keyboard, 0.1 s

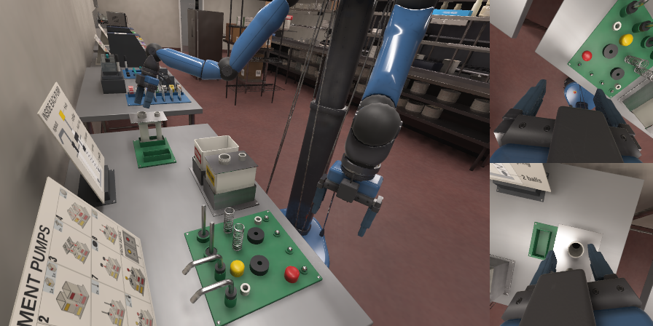R -427 380 1073, -25 92 -30, -76 1 65, 62. L 245 368 403, 0 100 0, -81 0 59, 94. Base. Camera 589, 5 52 85, 100 -9 0

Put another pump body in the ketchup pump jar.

R> a1 f5 w1
